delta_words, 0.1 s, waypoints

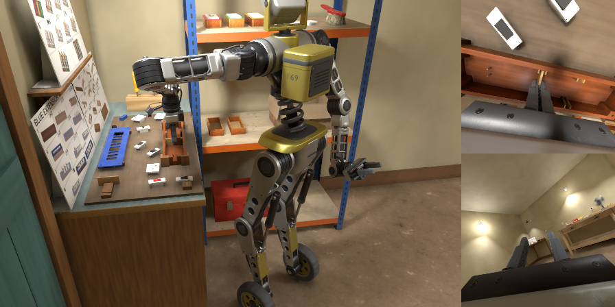R 569 724 1231, 45 -49 -74, -76 22 -61, 40. L -229 618 1292, 0 100 1, -15 0 99, 3. Base. Camera 1504, 0 47 88, 100 1 0

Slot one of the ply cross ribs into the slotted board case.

R up 1 L down 1 near 1 open 8 B500500500
